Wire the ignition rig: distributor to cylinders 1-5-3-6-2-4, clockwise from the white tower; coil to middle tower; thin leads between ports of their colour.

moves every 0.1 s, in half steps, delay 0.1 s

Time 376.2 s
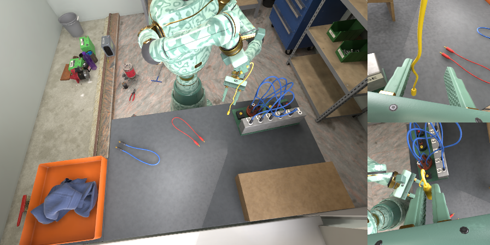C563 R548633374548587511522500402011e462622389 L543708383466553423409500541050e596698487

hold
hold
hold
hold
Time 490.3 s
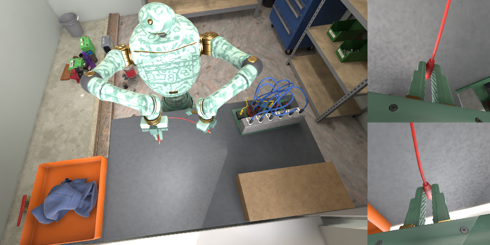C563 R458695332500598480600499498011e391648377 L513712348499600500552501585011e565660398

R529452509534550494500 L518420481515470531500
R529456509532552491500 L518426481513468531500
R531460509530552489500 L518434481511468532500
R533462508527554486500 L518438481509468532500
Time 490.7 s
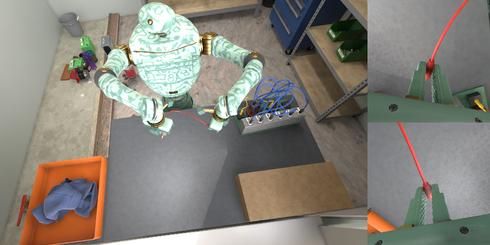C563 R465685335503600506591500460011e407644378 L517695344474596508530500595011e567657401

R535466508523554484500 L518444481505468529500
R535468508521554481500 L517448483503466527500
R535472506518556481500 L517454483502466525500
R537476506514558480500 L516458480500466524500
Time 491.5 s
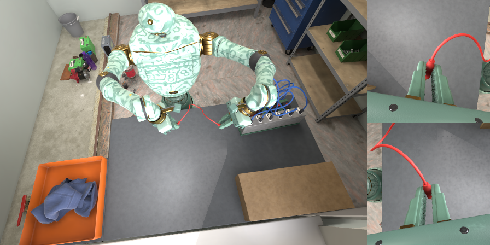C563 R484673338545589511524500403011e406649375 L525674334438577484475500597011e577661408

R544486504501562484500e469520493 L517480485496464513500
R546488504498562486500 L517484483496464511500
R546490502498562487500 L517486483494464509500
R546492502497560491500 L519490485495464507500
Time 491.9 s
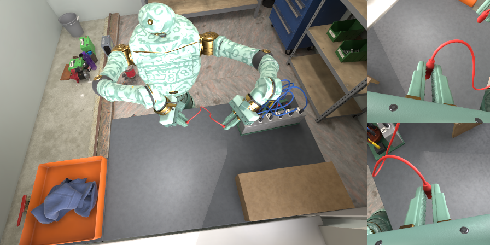C563 R492671338553584490483500402011e403651374 L528671331438571467453500588011e581664411

R540494501497554495500 L516492489497468506500e515512517
R535496500499546496500 L514496492498474502500e509510508
R524498500500534498500 L509498495498480500500
R514500498500522500500 L505498497500486500500
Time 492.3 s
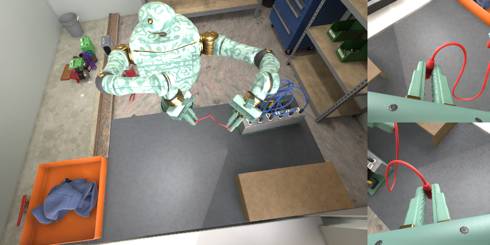C563 R501670338549582470447500415011e407648376 L531670328445568452434500575011e584666415

R508498499498512500500
hold
hold
hold
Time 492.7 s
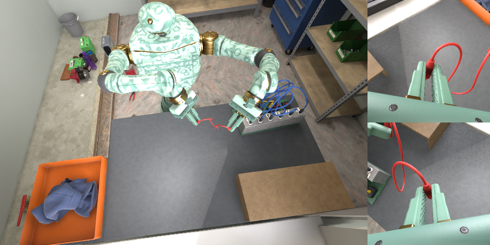C563 R503670338546582465441499419011e410647377 L532670328447568449431500572011e585666416

hold
hold
hold
R497482504500500498500 L500482502498500502500
R497462506 L499464504
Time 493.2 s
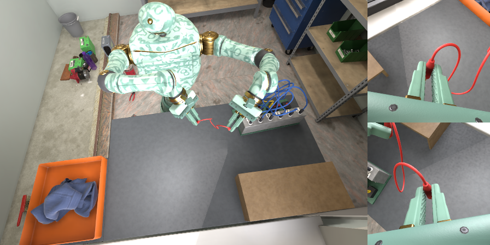C563 R503670338546582466441500419011e410647377 L532669328447568449431500572011e585666416

R499444508498500498500 L498444510498500502500
R498430512497500495500 L496430511497500504500
R498420512497500495500 L496420511495500503500
R496418510497500495500 L496418510495498505500
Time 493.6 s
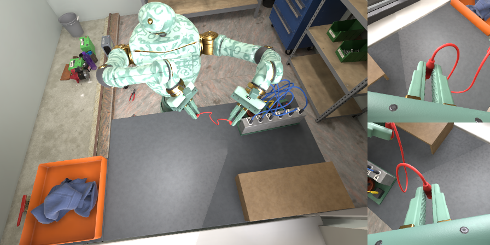C563 R502654340549580464441500419011e412639381 L532654330445565448431500572011e583660415

R498426510495500495500 L498426510495500505500
R498440512495500493500 L498438512495500505500
R498454512497500493500 L498454512495500505500
R496468511497500493500 L496468511495500505500
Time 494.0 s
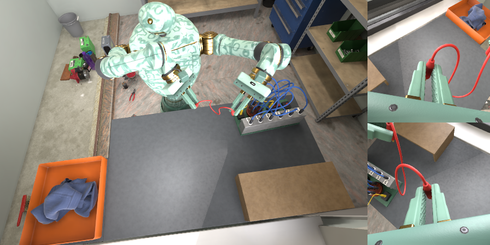C563 R502642342552577462441500419011e412634384 L531641332443562445431500572011e581655415

R498482512495500495500 L496484511495500503500
R498494512497500495500 L496494511495500503500
R498498510497500495500 L498498510495500503500
R499500508 L499498508497500504500
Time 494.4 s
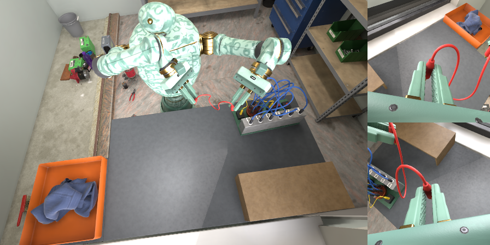C563 R501638344555574460441500419011e410633384 L531638334441558443431500572011e582655416

R499498506498500498500 L499498506
R497498504 L499498506498500502500
hold
L500500502
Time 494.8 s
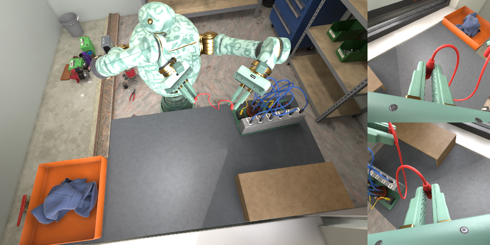C563 R501639345556573459441500419011e408633384 L530638335441556442431500572011e583656417

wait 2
R500498502
hold
B499501500
B498503499
B496506498
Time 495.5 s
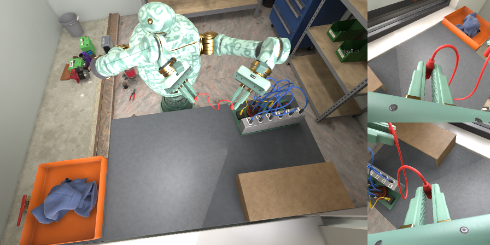C563 R501639345556573460441500419011e409633384 L531638335441556442431500572011e584656418

B495508497
B493511497
B492513496
B491515495
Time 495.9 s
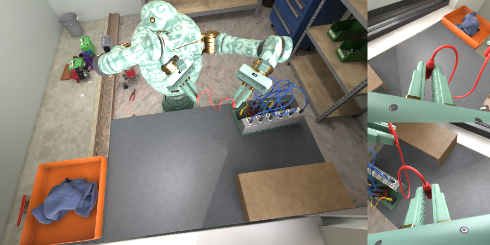C563 R503638347555573459440500420011e411633387 L533638337440556443431500573011e586656419

B489517494
B487519494
B486521493
B485523492
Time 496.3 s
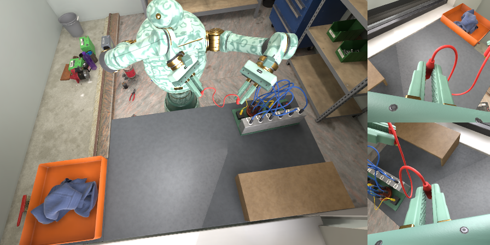C563 R508639352555573458439500421011e416633393 L537639342439556444432500574011e592656422

B484526492
B483528491
B481529490
B480530490
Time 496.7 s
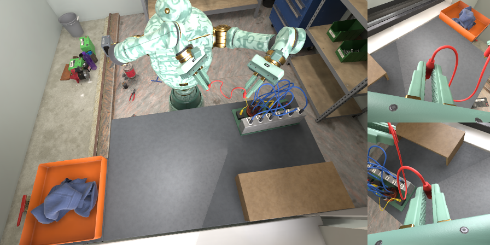C563 R515638359554573457437500422011e425633403 L544638348438556446434500575011e601656427

B479532490
B479534489
B478535489
B477537488
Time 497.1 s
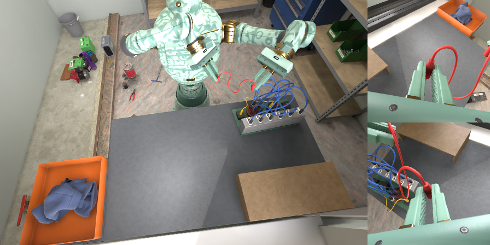C563 R525638368552572455434500424011e435633415 L553638356436556448437500578011e613656433

B476538488
B475539487
B475540487
B474540487
